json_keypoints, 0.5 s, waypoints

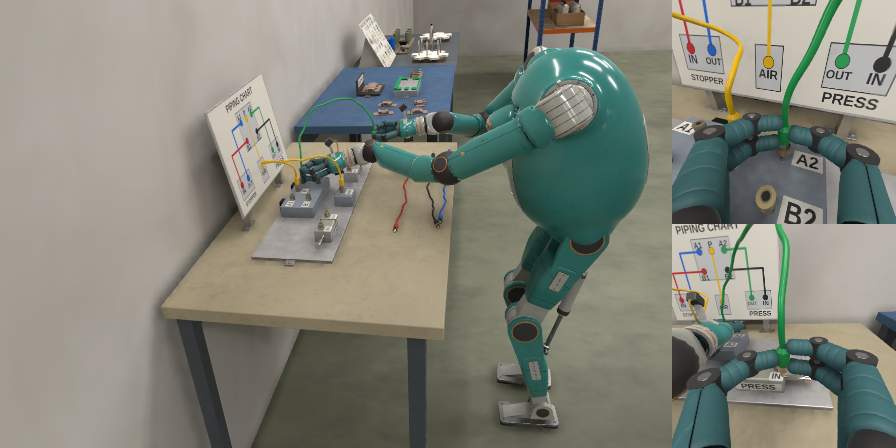R 564 -132 989, 99 10 -14, 10 -100 0, 6, tips 0 -13 130, 12 10 131, -12 10 131. L 764 63 933, 94 26 -21, 27 -96 -1, 5, tips 0 12 130, 12 -8 131, -12 -11 132. Base. Camera 258 1588 1604, 23 -85 -48, -97 -21 -8
{"right": {"points": [445.5, -143.9, 1005.4, 562.6, -119.5, 988.8, 565.0, -145.3, 988.8], "thumb": [0.0, -13.0, 129.5], "index": [11.5, 9.8, 130.6], "middle": [-11.5, 10.1, 131.4]}, "left": {"points": [650.9, 31.2, 957.6, 767.3, 51.0, 932.5, 760.6, 74.9, 932.8], "thumb": [0.0, 12.4, 130.0], "index": [11.5, -7.9, 131.3], "middle": [-11.5, -11.0, 131.5]}, "base": [0.0, 0.0, 0.000]}

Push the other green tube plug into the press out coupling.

{"right": {"points": [444.9, -143.7, 1003.4, 562.2, -122.2, 986.4, 564.1, -142.1, 986.4], "thumb": [0.0, 3.2, 118.4], "index": [11.5, -3.1, 122.3], "middle": [-11.5, -5.8, 122.2]}, "left": {"points": [651.1, 31.3, 956.8, 769.2, 44.9, 931.6, 759.1, 81.1, 932.1], "thumb": [0.0, 22.5, 129.0], "index": [11.5, -20.8, 130.3], "middle": [-11.5, -20.9, 130.4]}, "base": [0.0, 0.1, 0.000]}
